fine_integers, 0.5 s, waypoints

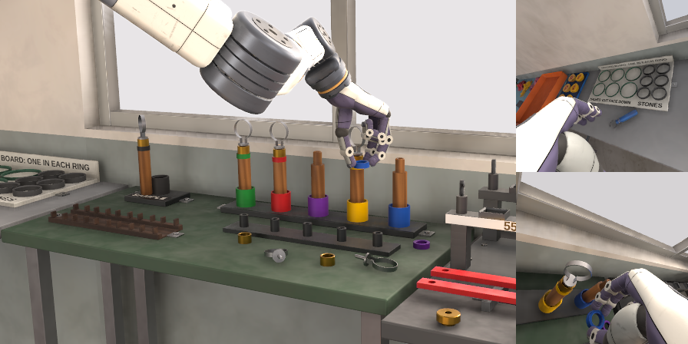R 323 -745 939, 0 -2 -100, 15 -99 1, 20, tips 15 26 125, 25 61 126, 6 61 126, -10 42 59, -22 41 53. L 609 -5 1147, 0 0 -100, -100 0 0, 96, tips 15 12 123, 21 -106 124, 4 -106 125, -13 -107 122, -28 -104 102. Base. Camera -955 -277 1220, 95 -21 -22, -23 -97 -3
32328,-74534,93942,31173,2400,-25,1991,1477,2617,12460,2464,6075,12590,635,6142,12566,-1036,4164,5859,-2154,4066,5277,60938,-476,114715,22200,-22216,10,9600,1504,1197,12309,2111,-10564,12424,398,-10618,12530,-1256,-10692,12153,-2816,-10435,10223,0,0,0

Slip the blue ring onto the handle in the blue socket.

33155,-81427,95384,30929,3995,-6,521,1556,3403,12272,2334,5644,12413,627,5843,12460,-1062,4194,5859,-2107,4064,5264,60936,-472,114712,22192,-22208,32,9600,1504,1197,12309,2111,-10564,12424,398,-10618,12530,-1256,-10692,12153,-2816,-10435,10223,24,33,-1
